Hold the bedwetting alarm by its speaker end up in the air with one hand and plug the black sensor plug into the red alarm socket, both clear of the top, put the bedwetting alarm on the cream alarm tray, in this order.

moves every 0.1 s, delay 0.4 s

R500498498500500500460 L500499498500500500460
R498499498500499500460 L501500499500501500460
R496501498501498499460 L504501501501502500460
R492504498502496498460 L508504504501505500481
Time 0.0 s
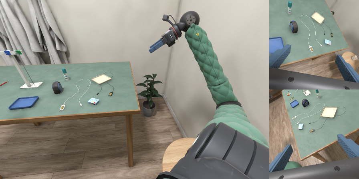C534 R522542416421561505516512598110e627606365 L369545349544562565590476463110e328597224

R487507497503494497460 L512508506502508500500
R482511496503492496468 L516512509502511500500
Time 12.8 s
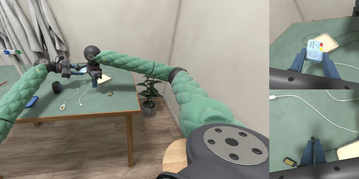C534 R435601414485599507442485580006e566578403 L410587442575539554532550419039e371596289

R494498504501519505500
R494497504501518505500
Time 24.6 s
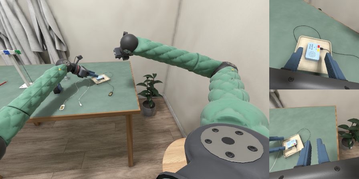C534 R478563443471557577593496538015e615563386 L427597451566554552562500421054e378589298

L492481492
L495488495
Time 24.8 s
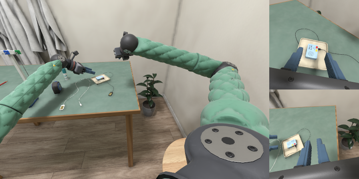C534 R478562443471557577593496538015e615563386 L423587447566554552562500421054e372584295

hold
L500497498
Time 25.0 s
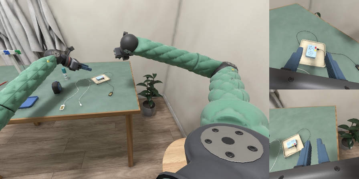C534 R478562443471557577593496538015e615563386 L420582445566554552562500422054e370582294

hold
hold
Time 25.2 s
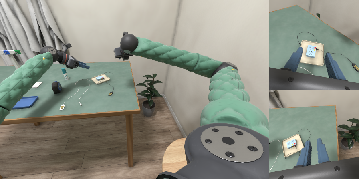C534 R478563443471557577593496538015e615563386 L418578444566554552562500421054e368580293

hold
hold
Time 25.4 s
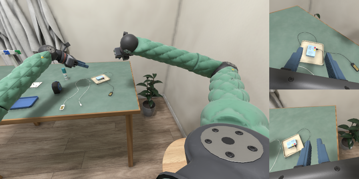C534 R478563443471557577593496538015e615563386 L418577443566554552562500421054e368580293

hold
hold
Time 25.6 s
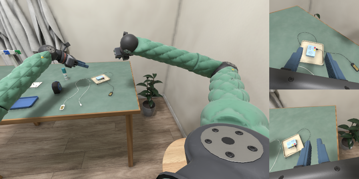C534 R478563443471557577593496538015e615563386 L418577443566554552562500421054e368580293

hold
hold
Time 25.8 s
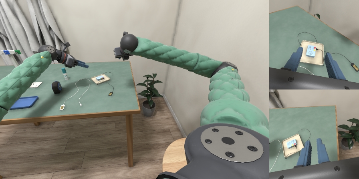C534 R478563443471557577593496538015e615563386 L418577443566554552562500421054e368580293

hold
hold
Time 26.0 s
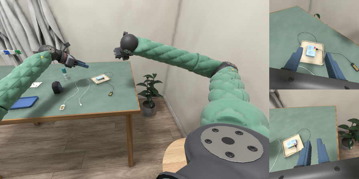C534 R478563443471557577593496538015e615563386 L418577443566554552562500421054e368580293

hold
hold
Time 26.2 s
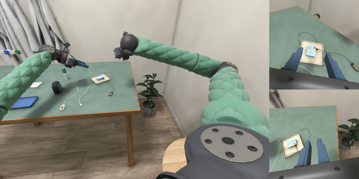C534 R478563443471557577593496538015e615563386 L418577443566554552562500421054e368580293

done
